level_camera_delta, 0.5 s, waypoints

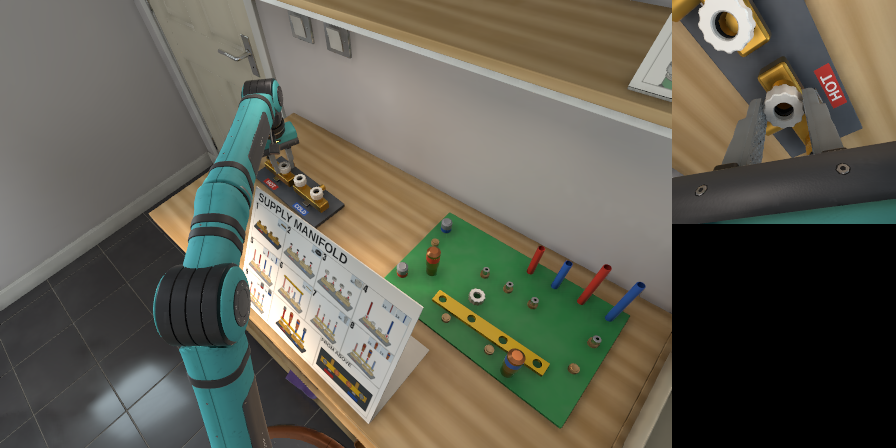R -244 752 823, 0 100 0, -92 0 -40, 33. Base. Camera 833, -10 78 62, 99 13 0

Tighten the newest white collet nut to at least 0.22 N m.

R500501500500636500491 B500500500
